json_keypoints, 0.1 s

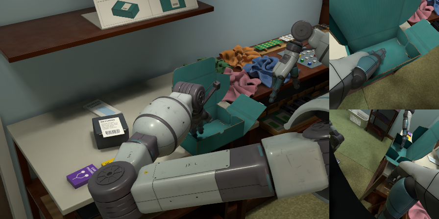R 668 -372 886, -2 -14 -99, 3 99 -14, 84, tips 24 -13 152, 22 130 153, 8 54 93. L 586 62 867, -51 -36 -78, -86 16 49, 35, tips 72 -128 92, 38 -177 120, 6 -189 126. Base. Camera -287 881 1732, 70 -48 -52, -57 -82 -2
{"right": {"points": [670.4, -355.3, 1004.6, 666.4, -423.8, 893.2, 669.4, -320.5, 878.5], "thumb": [23.6, -12.6, 152.4], "index": [21.8, 129.9, 152.6], "middle": [8.3, 54.5, 93.3]}, "left": {"points": [647.7, 106.0, 959.9, 562.7, 66.8, 880.0, 609.8, 58.0, 853.1], "thumb": [72.0, -128.0, 91.7], "index": [37.8, -177.2, 119.8], "middle": [6.1, -189.4, 126.0]}, "base": [0.0, 0.0, 0.000]}

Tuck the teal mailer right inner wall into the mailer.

{"right": {"points": [672.2, -355.2, 1003.4, 667.9, -424.3, 892.0, 671.0, -319.8, 877.1], "thumb": [21.7, -13.8, 151.9], "index": [22.0, 129.7, 153.2], "middle": [8.3, 53.9, 93.6]}, "left": {"points": [653.2, 106.3, 941.9, 565.8, 66.1, 867.4, 597.8, 59.8, 844.1], "thumb": [72.1, -127.9, 91.7], "middle": [-1.9, -178.4, 136.9]}}
